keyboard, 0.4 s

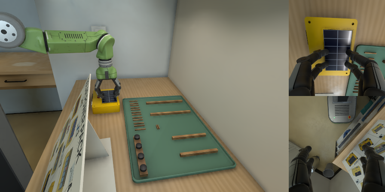R -387 179 93, 0 100 0, 63 0 78, 126, tips 18 -74 147, 18 74 147, -18 74 147, -18 -74 147. L -160 378 677, 2 100 1, 97 -2 25, 43, tips 18 30 147, 18 -29 146, -18 -29 145, -18 30 146. Base. Camera 1237, 2 49 87, 100 -5 0

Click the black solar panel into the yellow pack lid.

R> a1 L> f4 z8 index 0 -2 0 middle 0 -2 0 ring 0 1 1
